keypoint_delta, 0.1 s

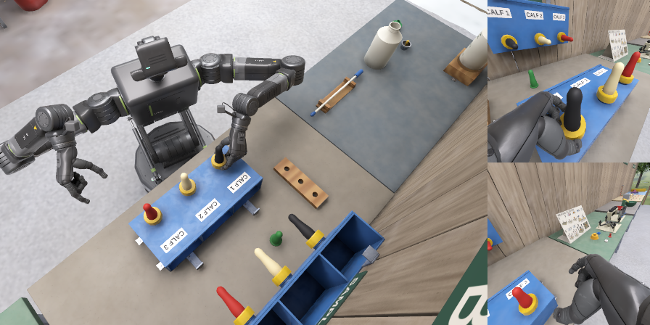R -402 877 348, 59 77 -25, -39 0 -92, 49, tips 15 3 124, 15 90 125, 7 43 74, -10 41 66, -21 39 60. L -41 1023 521, -57 79 -21, -35 0 94, 33, tips 16 -14 124, 16 -80 125, 6 -43 70, -10 -40 62, -21 -40 56. Base. Camera 1150, 4 89 45, 100 -4 0

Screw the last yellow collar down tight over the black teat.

R500500500498500496502500504t500500500i500500500m500500500r500500499l500500500 L504500488504500511481500536t500473495i502527494m500500497r500500497l500500498 B500500500
